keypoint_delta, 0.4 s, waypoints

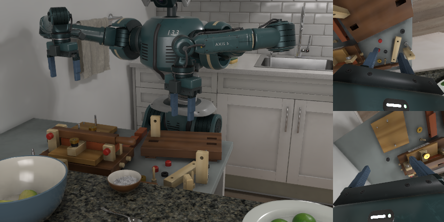R -371 292 1314, 1 100 1, 86 0 -52, 110. L 47 364 1076, 0 100 0, 72 0 -70, 55. Base. Camera 543, 0 31 95, 100 1 0

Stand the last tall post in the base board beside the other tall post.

R500500500 L545513416518500528483500470 B500500500
